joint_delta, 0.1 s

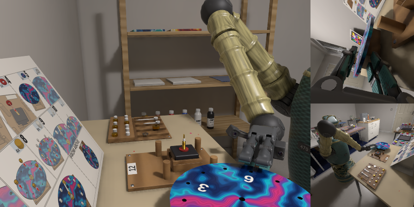R joints 137 5 52 129 -3 64 56, 616 259 48, 71 71 -1, -1 -1 -100, 36. Torso joints 247. Camera 889 598 284, -23 -94 -25, -97 24 -2

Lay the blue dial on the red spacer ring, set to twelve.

R498498500496500498500500
